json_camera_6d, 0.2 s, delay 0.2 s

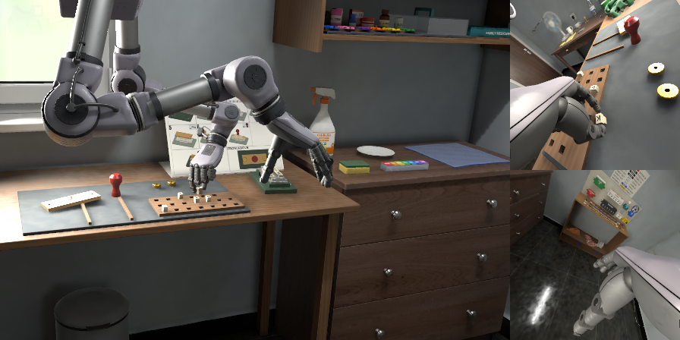R 77 15 1142, -6 96 29, 99 1 16, 96, tips 15 -12 123, 26 105 124, 5 106 125, -16 106 122, -40 102 103. L -169 53 1786, -6 96 29, 47 -23 85, 13, tips 15 -27 125, 22 -66 125, 5 -44 74, -11 -40 66, -27 -37 60. Base. Camera 1413, 6 -96 -29
{"right": {"position": [0.077, 0.015, 1.142], "rotation": [-0.149, -0.295, 0.944, 0.987, 0.010, 0.159], "gripper": 0.096, "thumb": [0.015, -0.012, 0.123], "index": [0.026, 0.105, 0.124], "middle": [0.005, 0.106, 0.125], "ring": [-0.016, 0.106, 0.122], "little": [-0.040, 0.102, 0.103]}, "left": {"position": [-0.169, 0.053, 1.786], "rotation": [-0.882, -0.184, 0.434, 0.468, -0.228, 0.854], "gripper": 0.013, "thumb": [0.015, -0.027, 0.125], "index": [0.022, -0.066, 0.125], "middle": [0.005, -0.044, 0.074], "ring": [-0.011, -0.040, 0.066], "little": [-0.027, -0.037, 0.060]}, "base": [0.000, 0.000, 0.000]}

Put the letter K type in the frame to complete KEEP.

{"right": {"position": [0.077, 0.015, 1.142], "rotation": [-0.149, -0.295, 0.944, 0.987, 0.011, 0.159], "gripper": 0.096, "thumb": [0.015, -0.012, 0.123], "index": [0.026, 0.105, 0.124], "middle": [0.005, 0.106, 0.125], "ring": [-0.016, 0.106, 0.122], "little": [-0.040, 0.102, 0.103]}, "left": {"position": [-0.169, 0.053, 1.786], "rotation": [-0.882, -0.185, 0.433, 0.468, -0.229, 0.854], "gripper": 0.005, "thumb": [0.015, -0.033, 0.125], "index": [0.022, -0.062, 0.125], "middle": [0.005, -0.044, 0.073], "ring": [-0.011, -0.040, 0.066], "little": [-0.027, -0.037, 0.060]}, "base": [0.000, 0.000, 0.000]}
